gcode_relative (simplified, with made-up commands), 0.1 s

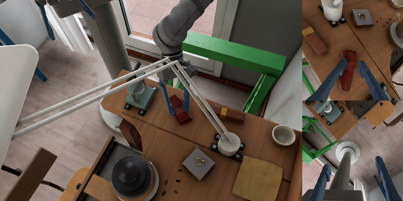R 327 -94 241, 0 0 -100, 20 -98 0, 124. L 630 126 28, 54 -15 -83, -1 -98 17, 34. Camera 952 -9 731, -48 8 -87, 36 93 -11

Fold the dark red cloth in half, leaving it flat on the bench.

T2 G91 G1 X0.0 Y0.0 Z-1.0
